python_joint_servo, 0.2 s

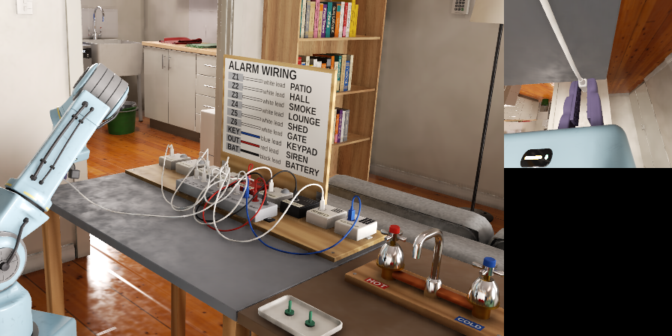R joints 22 45 60 98 -53 44 -27, 604 207 843, 24 35 -91, -90 43 -8, 11. Torso joints 356. Base. Camera -759 -726 1344, 93 25 -28, 27 -96 4
arm.servo_j([0.378, 0.786, 1.040, 1.718, -0.917, 0.768, -0.464])
arm.gripper.move(0.011)
torso.move(0.356)
base.move(0.000, 0.000, 0.000)

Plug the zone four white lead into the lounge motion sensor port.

arm.servo_j([0.408, 0.743, 1.067, 1.661, -0.959, 0.841, -0.649])
arm.gripper.move(0.000)
